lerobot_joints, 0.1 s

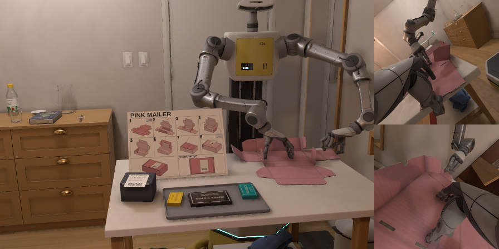R joints 48 26 -58 81 77 -55 -40, 628 1 17, 1 2 -100, 3 100 2, 103, tips 9 -7 133, 25 113 135, 7 112 135, -11 114 131. L joints 65 51 -122 60 13 58 41, 610 268 18, -1 -29 -96, 6 95 -29, 31, tips 14 -18 122, 16 -83 123, 7 -47 80, -11 -44 72. Torso joints 806. Base. Camera 2360 -526 633, -97 6 -25, 6 100 -2
{"right_j1.pos": 48.2, "right_j2.pos": 25.9, "right_j3.pos": -58.3, "right_j4.pos": 81.1, "right_j5.pos": 77.0, "right_j6.pos": -55.3, "right_j7.pos": -40.1, "right_grip.pos": 99, "right_thumb_x.pos": 9.3, "right_thumb_y.pos": -6.8, "right_thumb_z.pos": 132.8, "right_index_x.pos": 24.7, "right_index_y.pos": 112.8, "right_index_z.pos": 134.7, "right_middle_x.pos": 6.6, "right_middle_y.pos": 112.2, "right_middle_z.pos": 135.4, "right_ring_x.pos": -11.5, "right_ring_y.pos": 113.8, "right_ring_z.pos": 131.1, "left_j1.pos": 65.0, "left_j2.pos": 50.6, "left_j3.pos": -122.3, "left_j4.pos": 59.6, "left_j5.pos": 12.8, "left_j6.pos": 57.6, "left_j7.pos": 40.9, "left_grip.pos": 30, "left_thumb_x.pos": 14.3, "left_thumb_y.pos": -17.9, "left_thumb_z.pos": 122.4, "left_index_x.pos": 16.3, "left_index_y.pos": -82.6, "left_index_z.pos": 123.4, "left_middle_x.pos": 6.8, "left_middle_y.pos": -47.0, "left_middle_z.pos": 80.3, "left_ring_x.pos": -10.7, "left_ring_y.pos": -43.6, "left_ring_z.pos": 71.6, "t1.pos": 806.1, "forward.pos": 0.0, "left.pos": 0.0, "turn_left.pos": 0.0}

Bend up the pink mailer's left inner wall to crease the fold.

{"right_j1.pos": 48.3, "right_j2.pos": 25.0, "right_j3.pos": -59.1, "right_j4.pos": 79.4, "right_j5.pos": 77.0, "right_j6.pos": -55.7, "right_j7.pos": -40.4, "right_grip.pos": 100, "right_thumb_x.pos": 9.8, "right_thumb_y.pos": -6.0, "right_thumb_z.pos": 133.3, "right_index_x.pos": 24.7, "right_index_y.pos": 112.6, "right_index_z.pos": 134.7, "right_middle_x.pos": 6.5, "right_middle_y.pos": 118.6, "right_middle_z.pos": 135.6, "right_ring_x.pos": -11.6, "right_ring_y.pos": 114.5, "right_ring_z.pos": 130.9, "left_j1.pos": 63.9, "left_j2.pos": 50.2, "left_j3.pos": -121.3, "left_j4.pos": 57.7, "left_j5.pos": 14.1, "left_j6.pos": 60.8, "left_j7.pos": 40.1, "left_grip.pos": 14, "left_thumb_x.pos": 15.7, "left_thumb_y.pos": -26.2, "left_thumb_z.pos": 121.4, "left_index_x.pos": 16.6, "left_index_y.pos": -82.1, "left_index_z.pos": 123.4, "left_middle_x.pos": 6.8, "left_middle_y.pos": -46.7, "left_middle_z.pos": 80.6, "left_ring_x.pos": -10.7, "left_ring_y.pos": -43.6, "left_ring_z.pos": 71.9, "t1.pos": 805.2, "forward.pos": 0.0, "left.pos": -0.1, "turn_left.pos": 0.0}
